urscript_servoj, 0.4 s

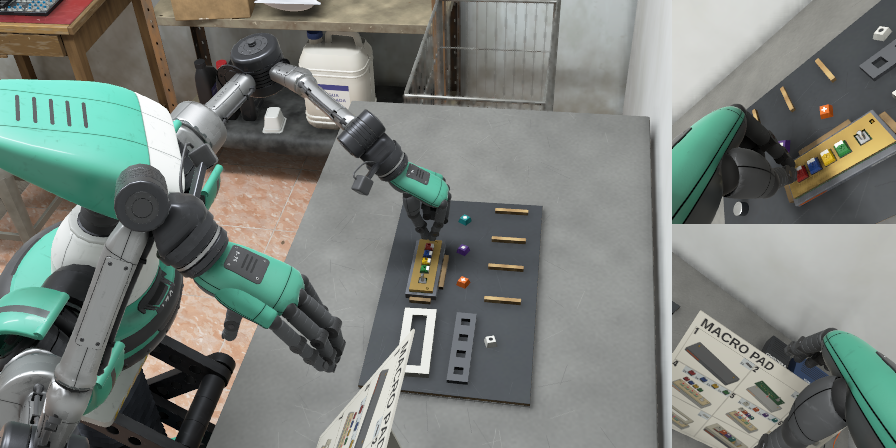R joints 138 54 -62 91 -92 114 -145, 468 -279 387, 0 0 -100, 100 0 0, 96, tips 15 -12 123, 21 106 124, 4 106 125, -13 107 122, -28 104 102. L joints 138 76 -115 124 71 -68 54, 524 268 62, 1 0 -100, -100 -3 -1, 0, tips 14 -43 125, 17 -54 126, 7 -44 66, -10 -41 59, -22 -41 54. Torso joints 146. Base. Camera 744 -859 1077, -25 72 -65, 97 24 -10
servoj([2.4071, 0.9469, -1.0860, 1.5823, -1.6099, 1.9981, -2.5229]) # right
rq_move(0) # right
set_thumb([0.015, -0.012, 0.123]) # right
set_index([0.021, 0.106, 0.124]) # right
set_middle([0.004, 0.106, 0.125]) # right
set_ring([-0.013, 0.107, 0.122]) # right
set_little([-0.028, 0.104, 0.102]) # right
servoj([2.4028, 1.3244, -2.0091, 2.1657, 1.2338, -1.1781, 0.9402]) # left
rq_move(255) # left
set_thumb([0.014, -0.043, 0.125]) # left
set_index([0.017, -0.054, 0.126]) # left
set_middle([0.007, -0.044, 0.066]) # left
set_ring([-0.010, -0.041, 0.059]) # left
set_little([-0.022, -0.041, 0.054]) # left
set_torso([0.146])
set_base([0.000, 0.000, 0.0000])

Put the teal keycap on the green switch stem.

servoj([2.4059, 0.9458, -1.0870, 1.5818, -1.6106, 1.9973, -2.5225]) # right
servoj([2.3893, 1.3797, -1.9770, 2.0181, 1.4188, -1.0770, 0.5137]) # left
rq_move(229) # left
set_thumb([0.015, -0.029, 0.125]) # left
set_index([0.016, -0.065, 0.126]) # left
set_middle([0.007, -0.044, 0.074]) # left
set_ring([-0.010, -0.039, 0.063]) # left
set_little([-0.020, -0.038, 0.057]) # left
set_base([0.000, 0.000, 0.0001])
